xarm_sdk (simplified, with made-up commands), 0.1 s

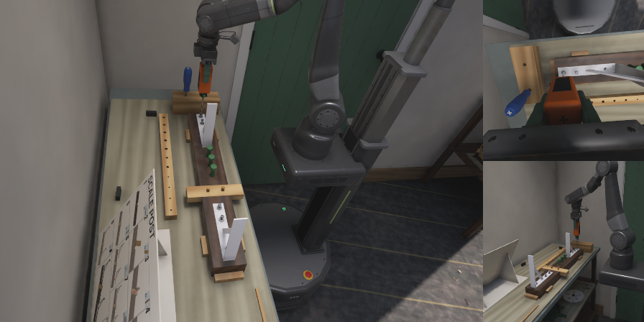R 449 -203 251, -1 0 -100, -1 100 0, 42. Base. Camera 645 829 871, -27 -67 -69, -96 21 17
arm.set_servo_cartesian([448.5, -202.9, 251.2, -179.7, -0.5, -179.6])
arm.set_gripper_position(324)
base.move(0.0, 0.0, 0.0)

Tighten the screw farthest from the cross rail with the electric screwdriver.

arm.set_servo_cartesian([448.1, -202.4, 244.3, -179.8, -0.4, -179.7])
arm.set_gripper_position(246)
base.move(-0.1, 0.1, 0.0)
